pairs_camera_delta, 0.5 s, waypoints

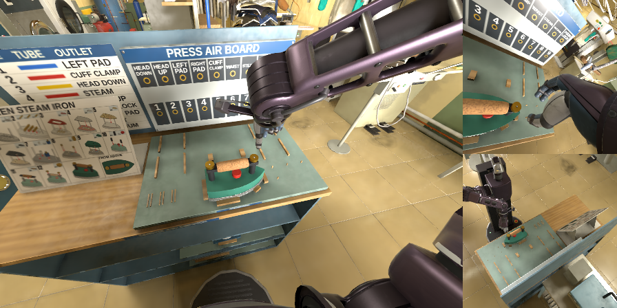R 76 -39 400, 0 68 74, 34 -69 64, 34, tips 12 16 104, 20 62 105, 6 63 105, -8 34 55, -18 33 50. Base. Head -6 47. Camera 520, 0 -68 -73

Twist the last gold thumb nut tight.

position x=+2 y=-7 z=-16 rotation rx=-0.1 ry=-4.5 rz=-4.8 grip=-1 thumb thumb_x=+0 thumb_y=+0 thumb_z=+0 index index_x=+0 index_y=+0 index_z=+0 middle middle_x=+0 middle_y=+0 middle_z=+0 ring ring_x=+0 ring_y=+0 ring_z=+0 little little_x=+0 little_y=+0 little_z=+0 | base forward=+0 left=+0 turn_left=+0.0
